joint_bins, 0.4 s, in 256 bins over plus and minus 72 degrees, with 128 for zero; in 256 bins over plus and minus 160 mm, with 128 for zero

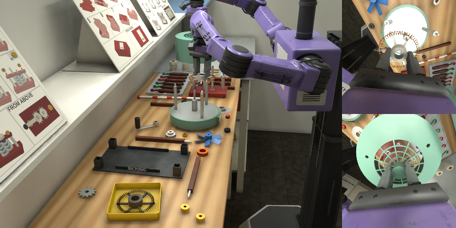R joints 149 58 54 91 68 134 -74, 470 -357 320, 0 0 -100, 79 -62 0, 35. L joints 105 18 97 92 61 126 84, 448 -4 222, -1 0 -100, 78 -62 -1, 43. Torso joints 730. Base. Camera 467 1473 704, 7 -91 -41, -100 -6 -3

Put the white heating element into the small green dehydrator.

128 128 128 128 128 128 128 68 128 126 126 120 127 126 123 90 128 128 128 128
